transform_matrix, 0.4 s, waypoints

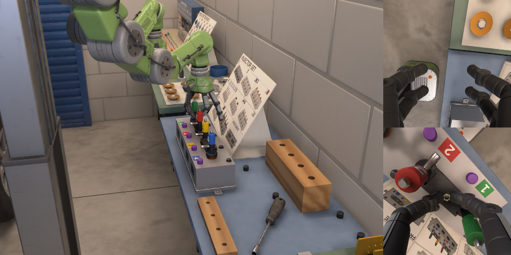R 398 234 128, 0 0 -100, -72 69 0, 5, tips 19 -10 147, 18 11 147, -18 73 147, -18 -74 147. L 281 543 198, 0 0 -100, 100 9 0, 55, tips 18 36 147, 18 -36 146, -18 -36 147, -18 37 146. Base. Camera 131 -1096 682, 16 90 -41, 98 -18 -2
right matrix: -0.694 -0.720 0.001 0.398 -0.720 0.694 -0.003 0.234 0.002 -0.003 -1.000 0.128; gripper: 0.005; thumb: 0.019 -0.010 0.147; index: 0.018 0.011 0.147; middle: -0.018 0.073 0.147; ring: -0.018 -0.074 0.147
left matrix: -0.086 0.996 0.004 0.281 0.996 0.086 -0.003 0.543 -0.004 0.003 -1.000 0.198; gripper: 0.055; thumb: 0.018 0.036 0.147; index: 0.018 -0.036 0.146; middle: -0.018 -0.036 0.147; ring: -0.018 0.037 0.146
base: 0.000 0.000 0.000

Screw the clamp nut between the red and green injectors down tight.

right matrix: -0.566 -0.824 0.001 0.395 -0.824 0.566 0.002 0.235 -0.002 0.000 -1.000 0.142; gripper: 0.000; thumb: 0.019 -0.004 0.145; index: 0.018 0.004 0.144; middle: -0.018 0.074 0.147
left matrix: -0.078 0.997 0.000 0.280 0.997 0.078 0.002 0.542 0.002 0.001 -1.000 0.198; thumb: 0.018 0.036 0.146; ring: -0.018 0.036 0.147
base: -0.001 0.001 0.000
